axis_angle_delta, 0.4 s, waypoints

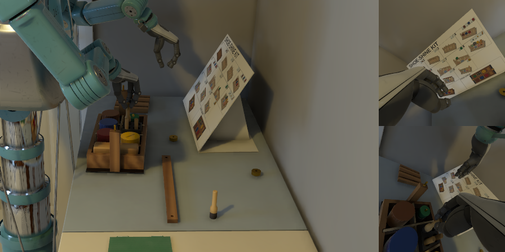R 294 159 130, 8 4 -100, 76 65 9, 2, tips 15 38 123, 24 55 125, 6 54 125. L 417 310 214, 0 0 -100, -96 -30 0, 13, tips 15 -33 124, 24 -61 125, 6 -61 125. Base. Camera 325 -1461 800, 9 91 -41, 100 -8 5

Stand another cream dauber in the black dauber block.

right position: 0.0 0.0 -2.5; rotation: 0.04 0.99 -0.17 0.1; gripper: 0.1; thumb: 0.1 0.9 -0.3; index: -0.2 -0.7 -0.3; middle: 0.0 -0.4 -0.2
left position: 0.0 0.0 0.0; gripper: 1.3; index: 0.0 0.0 0.1; middle: 0.0 0.0 0.0
base: 0.0 0.0 0.0
